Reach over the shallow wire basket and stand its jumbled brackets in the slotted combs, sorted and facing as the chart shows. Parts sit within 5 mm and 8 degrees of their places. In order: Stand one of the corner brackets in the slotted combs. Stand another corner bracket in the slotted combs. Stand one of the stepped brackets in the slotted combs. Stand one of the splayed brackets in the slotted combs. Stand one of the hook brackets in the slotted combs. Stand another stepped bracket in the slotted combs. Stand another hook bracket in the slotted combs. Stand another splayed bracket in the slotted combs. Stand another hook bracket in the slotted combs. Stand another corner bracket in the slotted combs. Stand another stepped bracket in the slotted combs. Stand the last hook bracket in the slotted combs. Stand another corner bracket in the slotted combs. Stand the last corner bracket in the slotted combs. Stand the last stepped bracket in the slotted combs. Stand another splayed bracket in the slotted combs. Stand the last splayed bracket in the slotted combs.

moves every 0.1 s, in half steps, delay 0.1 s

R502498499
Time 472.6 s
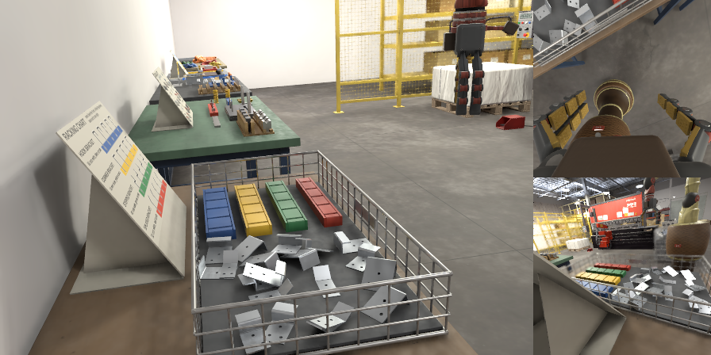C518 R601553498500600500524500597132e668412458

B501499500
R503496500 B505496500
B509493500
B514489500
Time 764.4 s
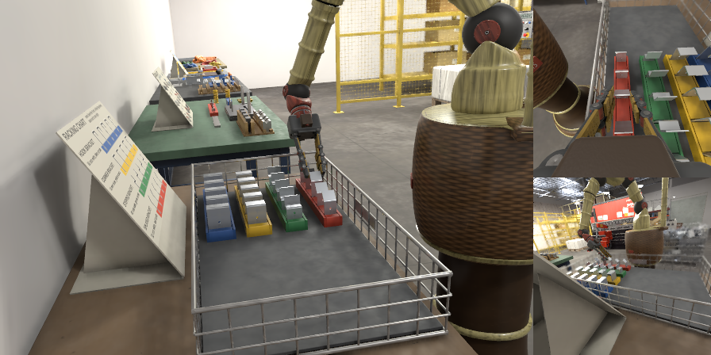C518 R523602555511571431402499483031e559461575

R504476489503500500500
R505472483507500499500
R505478481507500499500
R505486483504500499500
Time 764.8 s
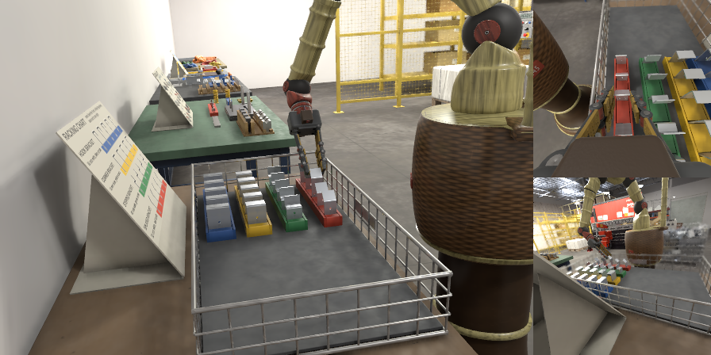C518 R523598554511573433402499483031e561457572

R503490488504500499500
R502494493
hold
hold
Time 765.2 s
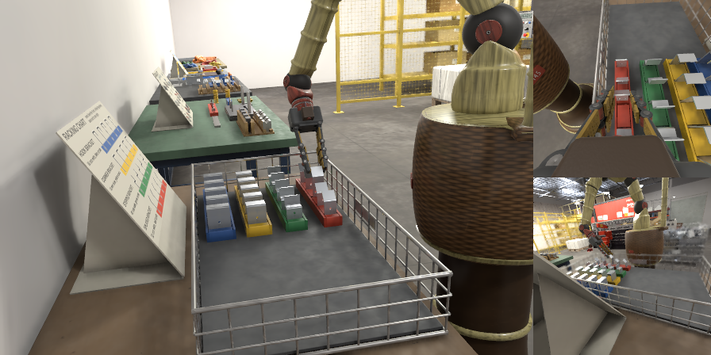C518 R523597551511575435402500483031e562454569

hold
hold
R500502500
R501510502498498501500
R501516502
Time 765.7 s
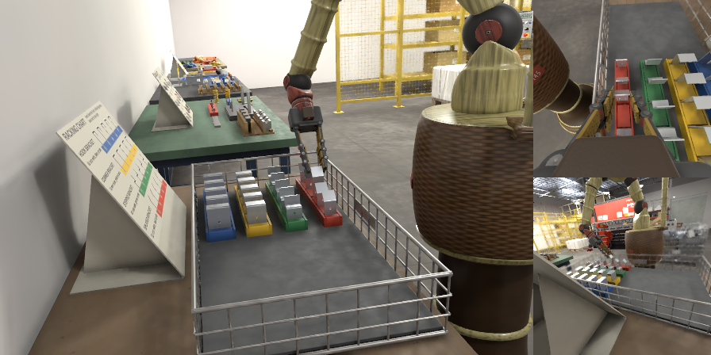C518 R523597551511575435401500483031e562454569

R501522502
R500534497
R502542493
R504540492
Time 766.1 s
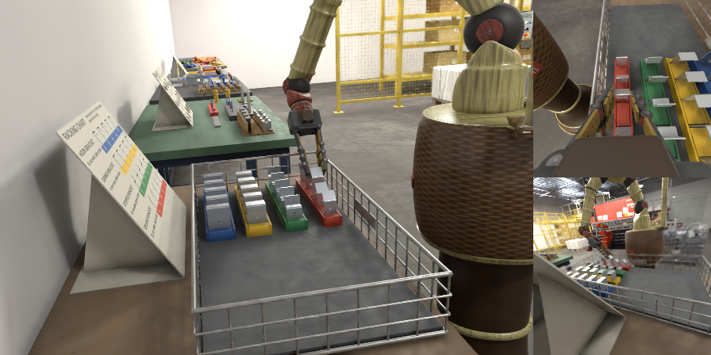C518 R523599552512573433402499482031e560458571

R505530491
R503510495
Re492498503
hold
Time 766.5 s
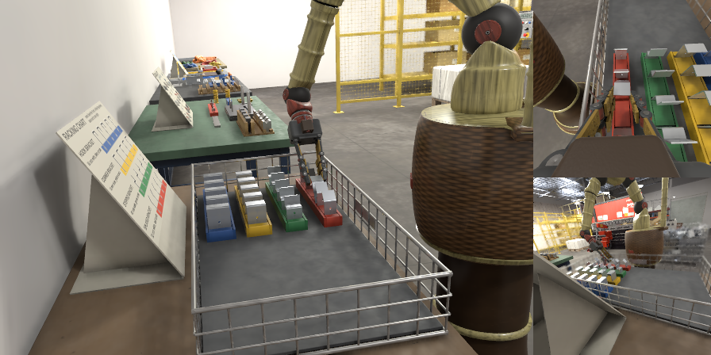C518 R523606551512574434402499482030e558461572

hold
R500494500
R502488499
R502484499
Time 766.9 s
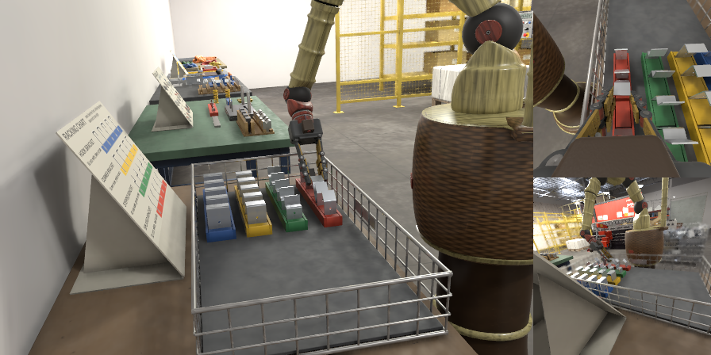C518 R523606551512575435402499482030e558461572

R503484500
R503488500
R502492499
R502494499
